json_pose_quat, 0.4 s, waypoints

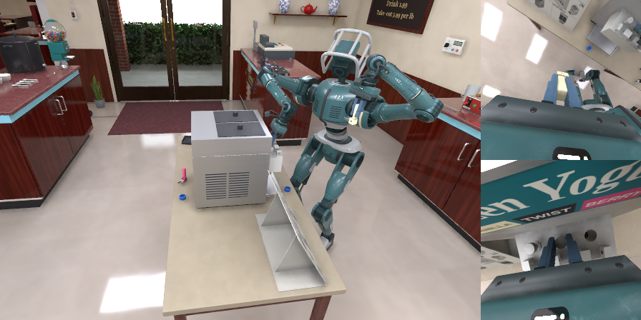R 500 -54 276, 37 -21 -90, -50 -87 0, 21. L 358 296 525, 16 -4 -99, -22 -97 1, 13. Base. Camera 1434 844 944, -55 -66 -52, -78 62 3
{"right": {"position": [0.500, -0.054, 0.276], "rotation": [0.054, 0.943, -0.251, 0.212], "gripper": 0.021}, "left": {"position": [0.358, 0.296, 0.525], "rotation": [0.013, 0.990, -0.111, 0.082], "gripper": 0.013}, "base": [0.000, 0.000, 0.000]}

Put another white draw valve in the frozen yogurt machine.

{"right": {"rotation": [0.060, 0.942, -0.254, 0.209], "gripper": 0.033}, "left": {"position": [0.359, 0.295, 0.525], "gripper": 0.000}}
